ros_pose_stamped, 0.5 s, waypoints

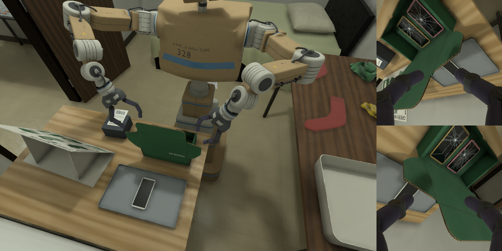R 465 -205 253, 12 45 -88, -62 73 29, 67, tips 0 -42 146, 0 41 146. L 474 102 260, 11 -49 -86, 68 67 -30, 40, tips 0 29 146, 0 -28 147. Base. Camera 914 157 895, -59 -15 -79, -24 97 0
right_pose: {position: {x: 0.4651, y: -0.2051, z: 0.2529}, orientation: {x: -0.309, y: 0.920, z: 0.201, w: 0.135}}
right_gripper: {position: 0.0666}
right_thumb: {thumb_x: 0.0000, thumb_y: -0.0418, thumb_z: 0.1457}
right_index: {index_x: 0.0000, index_y: 0.0413, index_z: 0.1464}
left_pose: {position: {x: 0.4739, y: 0.1023, z: 0.2600}, orientation: {x: 0.340, y: 0.903, z: -0.219, w: 0.145}}
left_gripper: {position: 0.0398}
left_thumb: {thumb_x: 0.0000, thumb_y: 0.0285, thumb_z: 0.1460}
left_index: {index_x: 0.0000, index_y: -0.0279, index_z: 0.1466}
base: {forward: 0.0000, left: 0.0000, turn_left: 0.000}

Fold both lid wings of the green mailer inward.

right_pose: {position: {x: 0.4936, y: -0.2154, z: 0.2582}, orientation: {x: -0.340, y: 0.903, z: 0.218, w: 0.147}}
right_gripper: {position: 0.0672}
right_thumb: {thumb_x: 0.0000, thumb_y: -0.0421, thumb_z: 0.1456}
right_index: {index_x: 0.0000, index_y: 0.0410, index_z: 0.1464}
left_pose: {position: {x: 0.4922, y: 0.0828, z: 0.2597}, orientation: {x: 0.338, y: 0.903, z: -0.218, w: 0.149}}
left_gripper: {position: 0.0400}
left_thumb: {thumb_x: 0.0000, thumb_y: 0.0288, thumb_z: 0.1457}
left_index: {index_x: 0.0000, index_y: -0.0277, index_z: 0.1467}
base: {forward: 0.0000, left: 0.0000, turn_left: -0.001}
